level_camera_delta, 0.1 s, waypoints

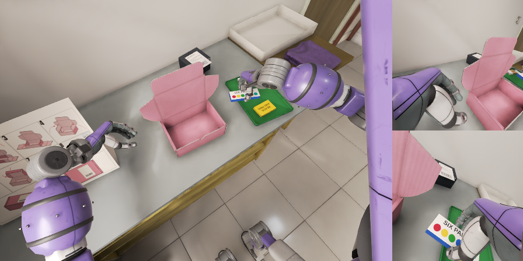R 164 555 480, 0 100 1, -17 -1 98, 37, tips 16 19 124, 21 71 125, 4 71 125, -13 70 122. L -236 501 261, 63 77 14, 23 0 -97, 24, tips 15 -27 124, 21 -66 126, 4 -66 126, -13 -66 122. Base. Camera 1453, -5 87 49, 100 6 0

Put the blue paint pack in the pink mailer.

R460496472499486500485t500515498i500492498m500497499r500498500 L500500500500500500499t500500500i500500500m500500500r500500500 B500500500
